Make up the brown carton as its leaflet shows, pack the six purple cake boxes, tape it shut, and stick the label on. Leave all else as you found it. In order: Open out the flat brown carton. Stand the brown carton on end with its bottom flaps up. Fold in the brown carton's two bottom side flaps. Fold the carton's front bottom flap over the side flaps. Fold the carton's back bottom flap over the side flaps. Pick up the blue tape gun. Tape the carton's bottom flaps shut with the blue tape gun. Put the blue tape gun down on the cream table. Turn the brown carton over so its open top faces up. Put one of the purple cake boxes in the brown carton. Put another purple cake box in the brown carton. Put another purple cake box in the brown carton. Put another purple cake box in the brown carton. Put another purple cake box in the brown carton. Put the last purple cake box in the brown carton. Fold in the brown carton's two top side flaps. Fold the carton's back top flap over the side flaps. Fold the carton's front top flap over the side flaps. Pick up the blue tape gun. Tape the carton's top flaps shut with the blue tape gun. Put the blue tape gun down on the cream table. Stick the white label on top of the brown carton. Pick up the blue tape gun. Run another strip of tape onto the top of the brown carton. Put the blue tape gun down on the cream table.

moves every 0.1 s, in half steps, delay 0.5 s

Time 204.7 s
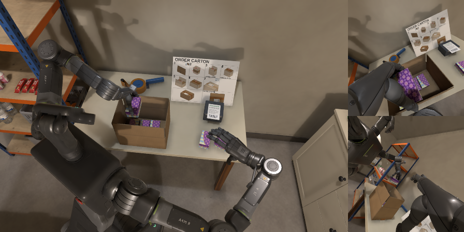C555 R544717361443571542443429542096t515464606i521630607m504631608r488631605l470624585e535712279 L449724426526595484489487401093t515509624i521401625m504399625r487400622l473405607e366664449

L498498502t500487503i499511502r500502500
L523504521t500486503i499512502m500502501
L559514543t500483503i500514501m500503500
L582522556t501481503r500503501
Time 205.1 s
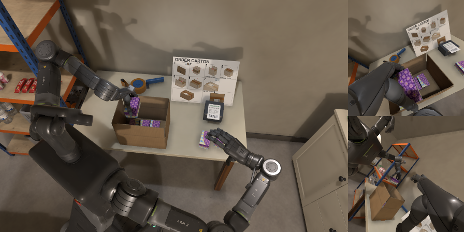C555 R543716361443571542443429542096t515464606i521630607m504631608r488631605l470624585e535712278 L448724425527595485489487401094t515510624i521401625m504399626r487400622l473405607e366664449

L584524558i500515502
L566540548t501484503i500511502m500501500
L544556534t500488502i500510501r500501500e539530506
L521546517t500490502i500509501m500500501e525522504
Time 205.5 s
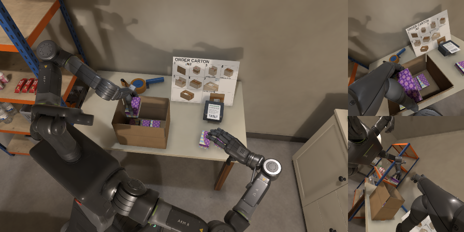C555 R543717361443571542443429542096t515464606i521630607m504631608r488631605l470624585e535712279 L450724427527595485489487401094t515509624i521401625m504399626r487400622l473405607e367664449

Lt500491502i500508501e510506500
Lt500492502i500507502m500499500r500501500
hold
Lt500491502i500509501m500500499
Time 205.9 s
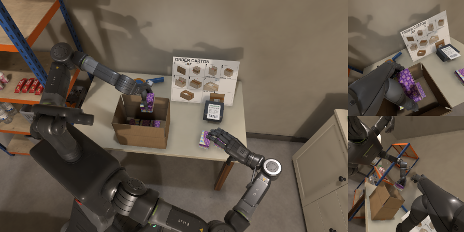C555 R543717361443571542443429542096t515464606i521630607m504631608r488631605l470624585e535712279 L468732439526595484489486402092t515508624i521401625m504400625r487400622l473405607e380671451

L498498500t500487503i499512502m500502500
Lt500485503i499513502r500502500
L496500501t500486503i499510502
Li500512502
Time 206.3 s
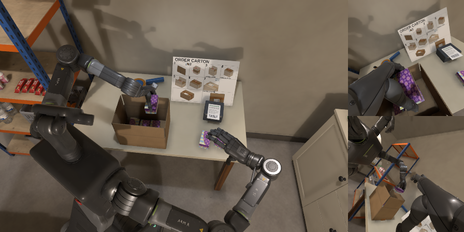C555 R543717361443571542443429542096t515464606i521630607m504631608r488631605l470624585e535712278 L470737440526595484489487401094t515509624i521401625m504399626r487400622l473405607e382672451

Lt501486503r500503501
Lt501485503i500513501
hold
L496508499r500501500
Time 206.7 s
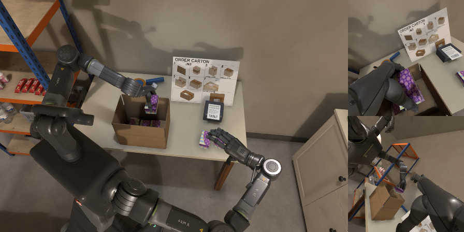C555 R543717361443571542443429542096t515464606i521630607m504631608r488631605l470624585e535712279 L470737440526595484489487401093t515509624i521402625m504400626r487400622l473405607e382672451

L496536499t500486503i500510502
L498566498t500487503
L498586498500502500500t500488503i500510502
L498594500t500487503i499512502
